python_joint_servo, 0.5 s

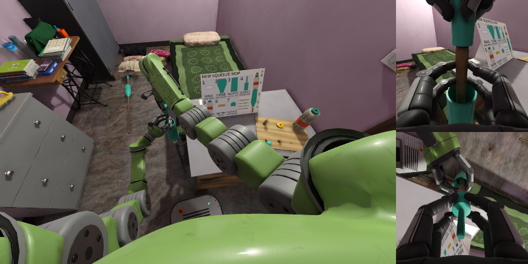R joints -24 61 -3 49 129 136 132, 642 49 1015, 0 -1 -100, 93 36 0, 8, tips 19 -13 146, 18 12 146, -18 8 144, -18 -8 145. L joints 5 8 2 67 -98 59 150, 638 52 916, 70 -71 -4, -71 -70 0, 15, tips 18 15 146, 18 -17 145, -18 -17 145, -18 15 146. Torso joints 769. Base. Camera 101 -14 1600, 50 -12 -86, -23 -97 0
right.servo_j([-0.417, 1.062, -0.051, 0.854, 2.243, 2.375, 2.300])
right.gripper.move(0.008)
right.move_thumb(0.019, -0.013, 0.146)
right.move_index(0.018, 0.012, 0.146)
right.move_middle(-0.018, 0.008, 0.144)
right.move_ring(-0.018, -0.008, 0.145)
left.servo_j([0.084, 0.142, 0.042, 1.166, -1.715, 1.034, 2.611])
left.gripper.move(0.015)
left.move_thumb(0.018, 0.015, 0.146)
left.move_index(0.018, -0.017, 0.145)
left.move_middle(-0.018, -0.017, 0.145)
left.move_ring(-0.018, 0.015, 0.146)
torso.move(0.769)
base.move(0.000, 0.000, 0.000)

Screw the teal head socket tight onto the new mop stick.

right.servo_j([-0.419, 1.060, -0.064, 0.878, 2.229, 2.389, 2.828])
right.gripper.move(0.014)
right.move_thumb(0.020, -0.016, 0.145)
right.move_index(0.018, 0.015, 0.146)
right.move_middle(-0.018, 0.011, 0.145)
right.move_ring(-0.018, -0.011, 0.146)
left.servo_j([0.085, 0.142, 0.042, 1.167, -1.713, 1.033, 2.611])
left.gripper.move(0.001)
left.move_thumb(0.018, -0.017, 0.127)
left.move_index(0.017, 0.030, 0.108)
left.move_middle(-0.019, 0.030, 0.110)
left.move_ring(-0.019, -0.031, 0.113)
